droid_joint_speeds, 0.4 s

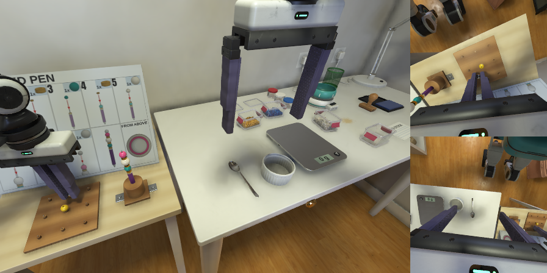R joints 144 44 -114 102 -51 98 -127, 384 -215 1022, 0 0 -100, 0 100 0, 128. L joints 114 32 -121 86 112 -74 34, 520 195 810, 0 0 -100, 20 98 0, 12. Torso joints 215. Base. Camera 152 -28 1197, 75 -25 -61, -32 -95 0

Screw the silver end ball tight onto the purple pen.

[0.00, 0.00, 0.00, 0.00, 0.00, 0.00, 0.00, 0.00, 0.17, -0.11, 0.07, -0.08, 0.16, -0.19, 0.62, 0.93, 0.000, 0.000, 0.000, 0.000]
